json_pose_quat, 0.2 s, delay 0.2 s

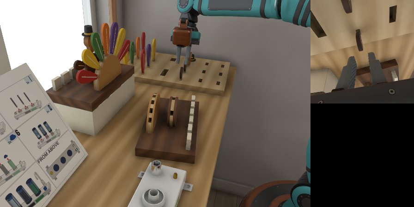R 633 -206 112, -2 37 -93, -100 -3 0, 24. Base. Camera 395 855 554, 27 -82 -51, -95 -33 3
{"arm": {"position": [0.633, -0.206, 0.112], "rotation": [0.131, -0.704, 0.684, 0.139], "gripper": 0.024}, "base": [0.000, 0.000, 0.000]}

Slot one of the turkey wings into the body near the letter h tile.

{"arm": {"position": [0.634, -0.211, 0.110], "rotation": [0.131, -0.704, 0.684, 0.138]}}
